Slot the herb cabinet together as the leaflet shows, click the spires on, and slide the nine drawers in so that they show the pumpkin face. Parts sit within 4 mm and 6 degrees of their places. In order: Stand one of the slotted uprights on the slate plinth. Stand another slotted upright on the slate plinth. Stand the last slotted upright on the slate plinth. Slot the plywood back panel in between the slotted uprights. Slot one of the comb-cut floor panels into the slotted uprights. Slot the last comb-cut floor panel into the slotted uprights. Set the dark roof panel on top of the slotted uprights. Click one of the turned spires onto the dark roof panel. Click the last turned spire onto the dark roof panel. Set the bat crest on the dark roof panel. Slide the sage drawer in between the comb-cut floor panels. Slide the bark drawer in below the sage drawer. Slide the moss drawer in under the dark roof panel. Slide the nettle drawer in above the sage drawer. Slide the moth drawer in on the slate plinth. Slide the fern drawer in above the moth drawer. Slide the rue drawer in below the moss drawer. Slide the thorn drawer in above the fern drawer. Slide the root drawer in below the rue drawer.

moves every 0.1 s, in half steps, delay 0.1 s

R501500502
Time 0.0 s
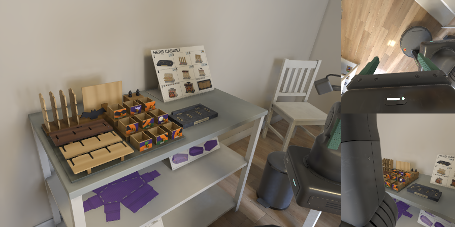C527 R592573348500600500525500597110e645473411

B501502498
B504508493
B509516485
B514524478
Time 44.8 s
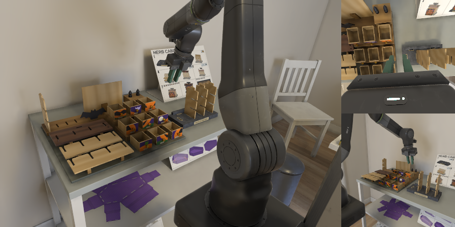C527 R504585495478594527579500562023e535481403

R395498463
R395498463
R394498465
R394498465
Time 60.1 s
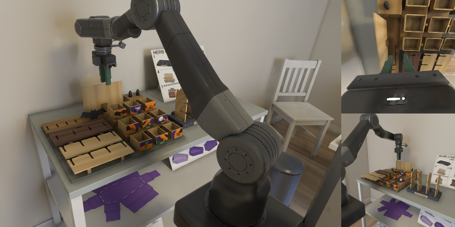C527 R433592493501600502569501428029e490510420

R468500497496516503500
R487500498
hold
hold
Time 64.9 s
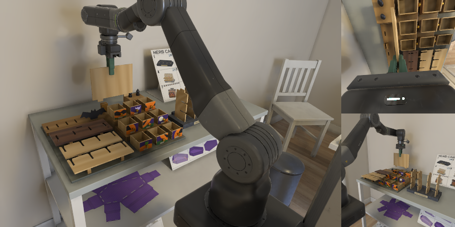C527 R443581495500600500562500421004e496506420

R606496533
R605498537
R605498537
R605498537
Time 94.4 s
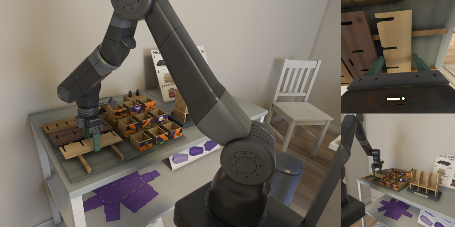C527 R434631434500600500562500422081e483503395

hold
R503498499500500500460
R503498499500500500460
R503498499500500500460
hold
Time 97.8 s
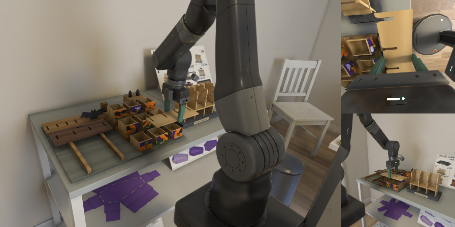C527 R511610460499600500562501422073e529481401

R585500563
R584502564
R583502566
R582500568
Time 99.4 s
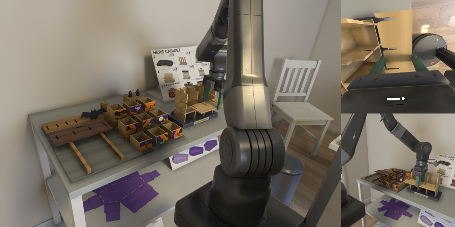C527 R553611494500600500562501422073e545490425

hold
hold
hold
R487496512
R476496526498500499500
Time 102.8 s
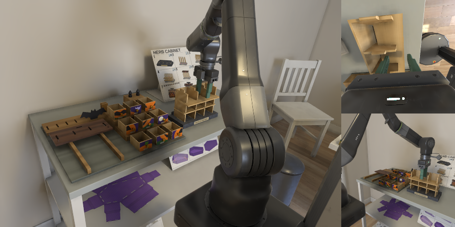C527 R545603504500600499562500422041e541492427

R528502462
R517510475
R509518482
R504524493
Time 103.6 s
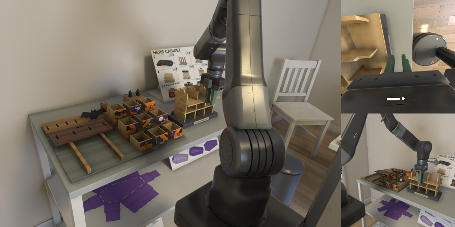C527 R551610495500600499562499422019e544491425

R483500516
R481498520
R483498521
R489498513
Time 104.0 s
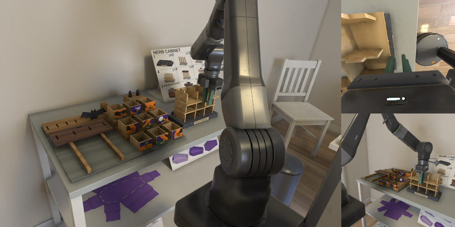C527 R548611499500600499562499422019e542493428

hold
hold
R509490487
R516482477
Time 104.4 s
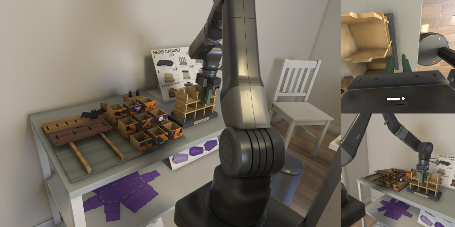C527 R547611501500600499562499422019e542494429

R516468477
R511456483
R504436482
R496422476501500498540
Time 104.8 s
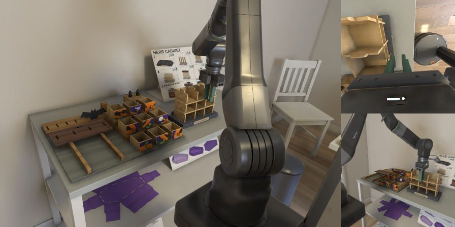C527 R550605497500600499562500422019e543490424

R468432466501500498540
R436456459500500500540
R412480456500500500540
R403496458500500500540
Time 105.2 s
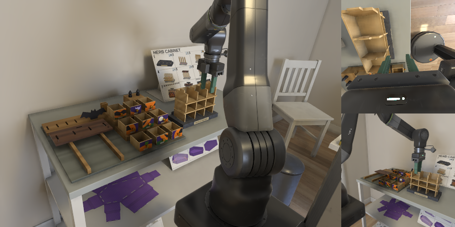C527 R543591491500600500562500422053e542484412

R398504458500498500536
R397506460
R397508460499500502500
R397510464
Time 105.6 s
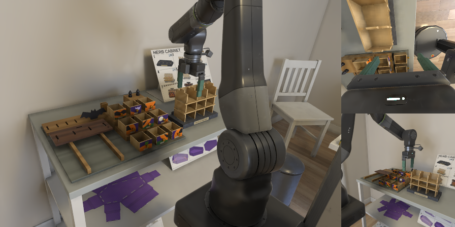C527 R522592482501600500563499422108e535482406

R396514466
R396516466
R398516467
R397516469
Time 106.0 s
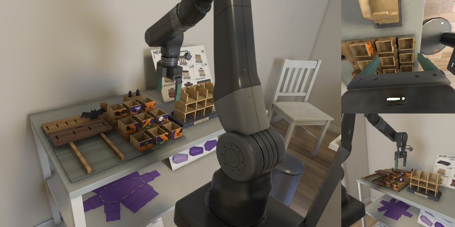C527 R499595475501600500562499422108e526483404

R397518469
R397520469
R397518469
R397518469
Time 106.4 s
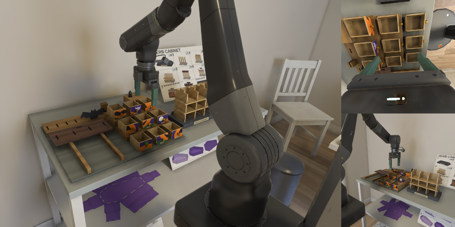C527 R477599469501600500562499422108e516486404

R399516469
R399516469
R397518469
R397520469502502501500
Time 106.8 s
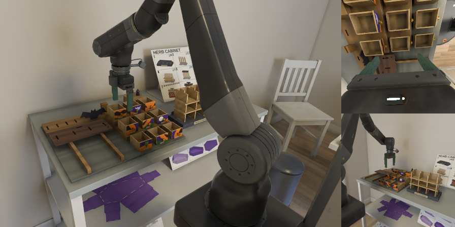C527 R455603462501600500562499422108e503492404

R399518469
R399518469
R401518470
R404516472
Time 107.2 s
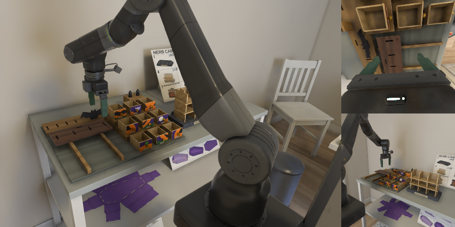C527 R433607456501600500561500421108e490500402

R422512477
R444510483
R471504490
hold
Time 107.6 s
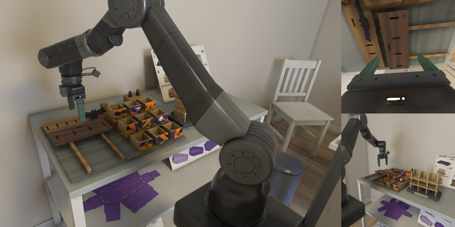C527 R415610451501600500561500421108e480508401

R503498499499500502500
hold
R504502502500500500496
R509520504
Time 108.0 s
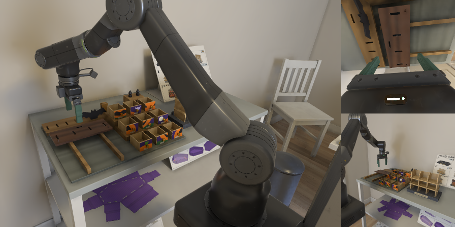C527 R414611451500600500562500421108e479508401

R515544510499500502500
R521564513
R521570513
R514562507
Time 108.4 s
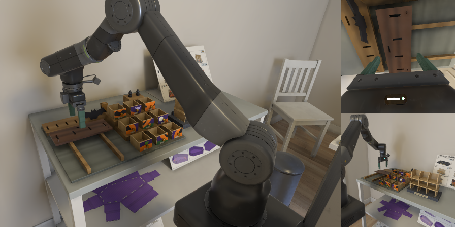C527 R416619452500600500562500421104e478511403

R507548504
R504528502
R502510501500498500500
hold
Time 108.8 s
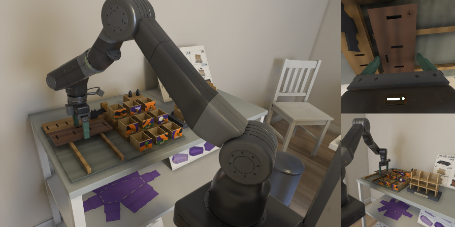C527 R418630453500600500562500421104e475516406

R503498499
R503498499500500500460
R503498499500500500460
R503498499502500501460
hold
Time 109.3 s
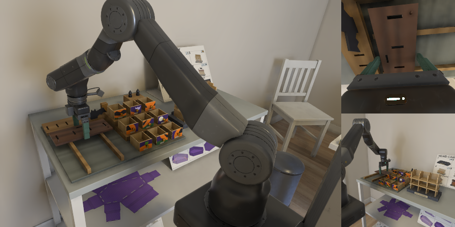C527 R418630454500600500562500422104e475516406

R503498499500500500460
R502498501500500500490
R502498501500500500490
R503498499500500500490
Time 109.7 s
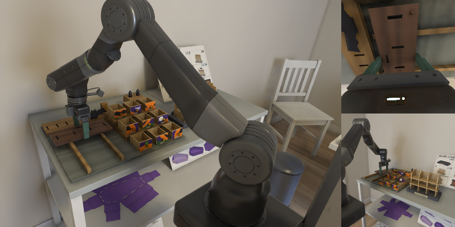C527 R418630454500600500562500422095e475516406

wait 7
R504498502
hold
R504498502
hold
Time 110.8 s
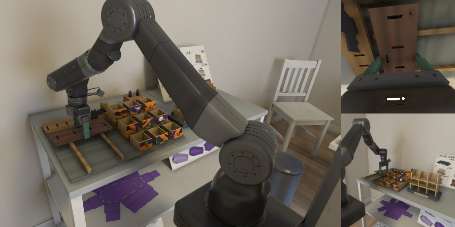C527 R418630454500600500562500422095e475516406

hold
R503472499
R504442500
R512414499
R526404502
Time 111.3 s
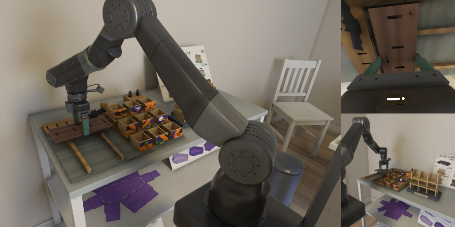C527 R418625454500600500562500422095e477513405

R551414505
R577434507
R597454508
R605466510
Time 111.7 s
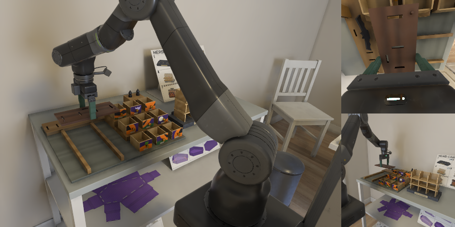C527 R428608455500600500562500422095e488501402

R606474511
R606474511
R606474511500500500500
R607474509
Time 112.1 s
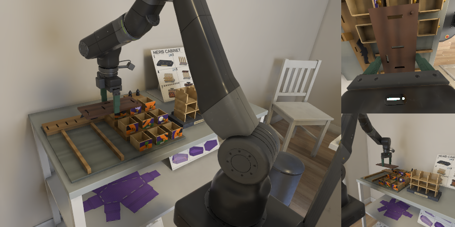C527 R450602457499600500562500422095e502491400

R607474509
R606474511
R606474511
R606474511
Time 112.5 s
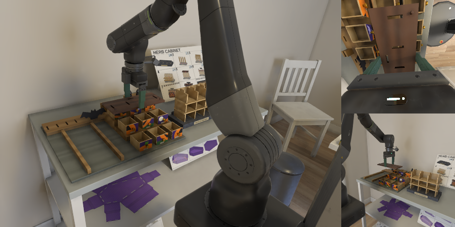C527 R473597459499600500562501422095e517484398

R605476514
R604480521
R603484527500498500500
R602488533
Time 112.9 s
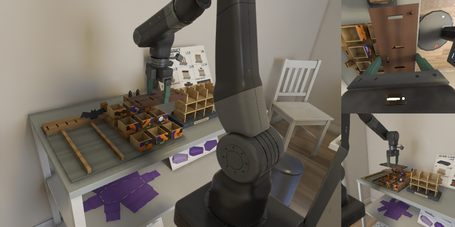C527 R495592463499600500562501422095e528479395

R600492541
R597496547
R595498552
R594500554
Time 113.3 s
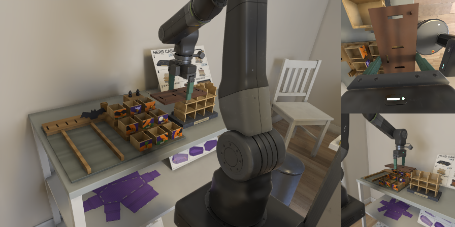C527 R516590471498600500563501422095e536479398

R591502555
R591502555
R591502555
R588502553
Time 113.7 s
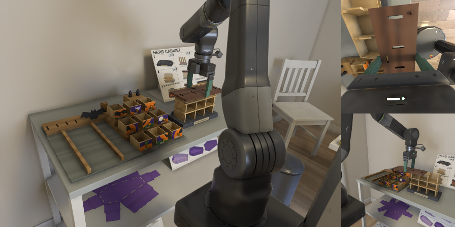C527 R536591483498600500563501422095e541481406

R572502543
R552500530
R526498515
R507498504
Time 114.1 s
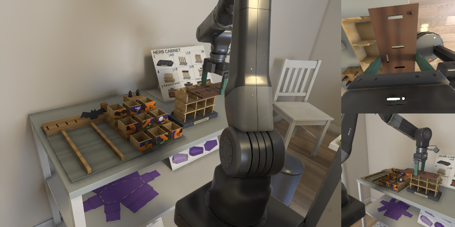C527 R552592493498600500563501422095e546484414

hold
hold
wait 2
R497498496
R496498496
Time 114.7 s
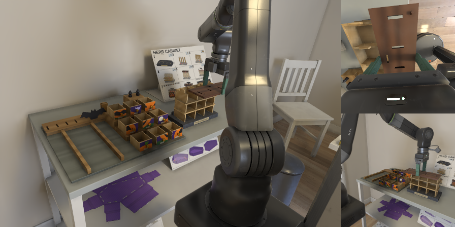C527 R553592494499600500563501422095e546485415

hold
hold
hold
R486498515
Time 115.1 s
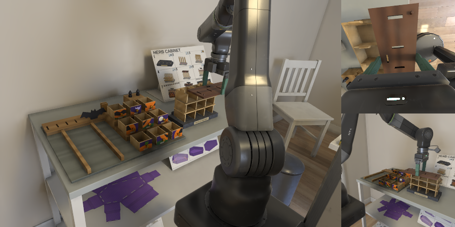C527 R552592494499600500563501422095e546485415

R471498535
R461500547
R457500550501500498500
R457498550
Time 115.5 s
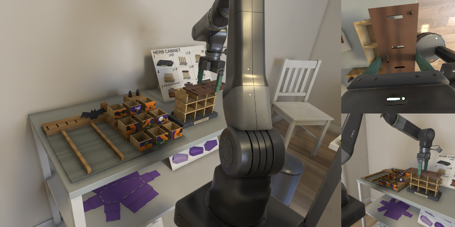C527 R546592502499600500563500422095e543487420

R460498549
R468498538
R479498523
R487500512
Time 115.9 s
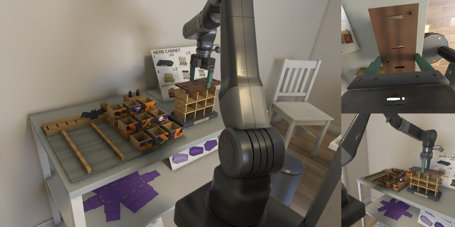C527 R539592511500600500563500422095e539493427

R492504507
R496508503
R498510499
R500512496
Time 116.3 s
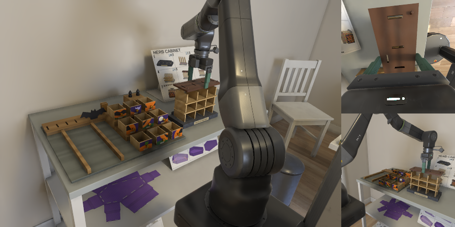C527 R537594513500600500563500422095e538494429

R500510496
R500508496
R497506496501500498500
R497508496
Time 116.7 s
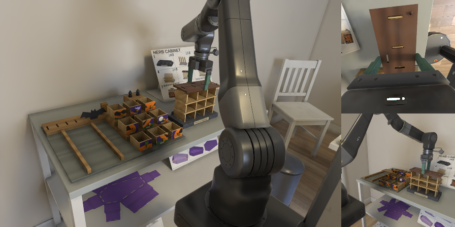C527 R537596513499600499563500422095e538495430

R500510496
R500512496
hold
hold
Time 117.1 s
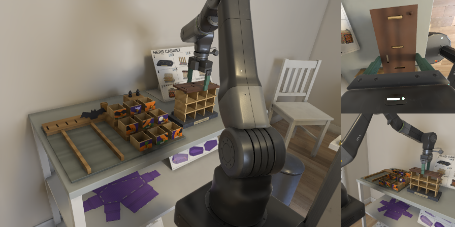C527 R537596513499600500563501422095e538495430

R501506498
R499502497
R500496496
R500492496
R499492497
